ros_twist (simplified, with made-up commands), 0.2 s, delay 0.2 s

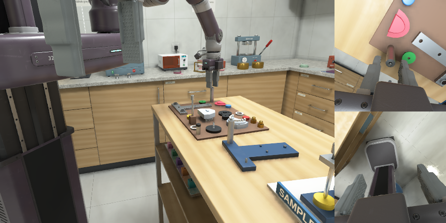R 315 -151 1166, 0 0 -100, 0 -100 0, 94. L 221 681 956, 0 0 -100, -45 -89 0, 34. Base. Camera 489 -351 1187, -42 85 -33, 90 44 -3

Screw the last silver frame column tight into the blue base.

right_twist: {linear: {x: 0.000, y: 0.000, z: 0.000}, angular: {x: 0.00, y: 0.00, z: 0.00}}
right_gripper: {position: 0.094}
left_twist: {linear: {x: -0.001, y: 0.000, z: -0.074}, angular: {x: 0.01, y: -0.02, z: 0.04}}
left_gripper: {position: 0.034}
cmd_vel: {linear: {x: 0.000, y: 0.000}, angular: {z: 0.00}}
